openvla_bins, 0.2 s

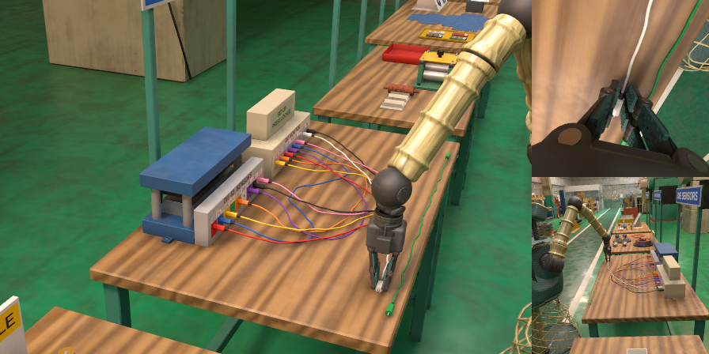R 264 233 1517, -2 91 42, 95 14 -26, 13. Base. Camera 1715, 2 -91 -42

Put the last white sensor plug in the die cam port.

126 114 125 128 133 130 0 128 128 128
